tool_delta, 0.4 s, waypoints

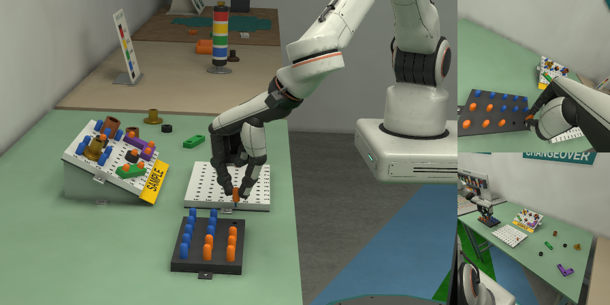R 30 494 1323, 0 100 0, -84 0 53, 0, tips 21 51 176, 23 81 178, 9 62 97, -14 57 86, -30 57 77. Camera 591, 1 31 95, 100 -3 0

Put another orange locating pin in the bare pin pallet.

R407540493500499499500t501508498i501492498m500500494r500501496l500502495
